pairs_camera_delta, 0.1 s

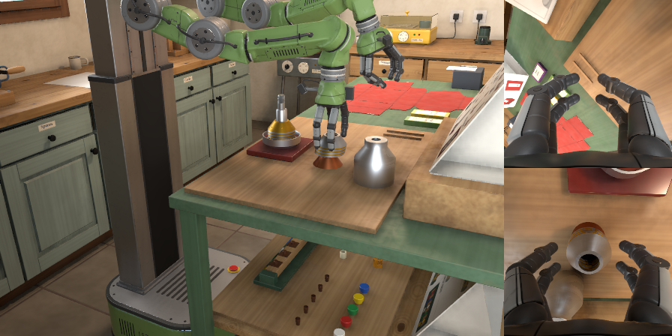R 201 -77 1227, 3 93 38, 43 -35 83, 91, tips 18 -52 146, 18 55 147, -18 54 147, -18 -54 147. L 376 -248 1350, 41 83 37, -89 46 -6, 26, tips 19 21 146, 18 -21 146, -18 -21 147, -18 21 146. Base. Camera 481, -3 -93 -38

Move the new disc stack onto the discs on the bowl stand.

R: position x=+3 y=+33 z=+14 rotation rx=+0.0 ry=+0.0 rz=+0.1 grip=-19 thumb thumb_x=+0 thumb_y=+9 thumb_z=+0 index index_x=+0 index_y=-11 index_z=+0 middle middle_x=+0 middle_y=-12 middle_z=+0 ring ring_x=+0 ring_y=+12 ring_z=+0 | L: position x=+8 y=-13 z=+10 rotation rx=-10.4 ry=-6.6 rz=+1.1 thumb thumb_x=+0 thumb_y=+0 thumb_z=+1 index index_x=+0 index_y=+0 index_z=+0 middle middle_x=+0 middle_y=+1 middle_z=+0 ring ring_x=+0 ring_y=+0 ring_z=+0 | base forward=+0 left=+0 turn_left=+0.0
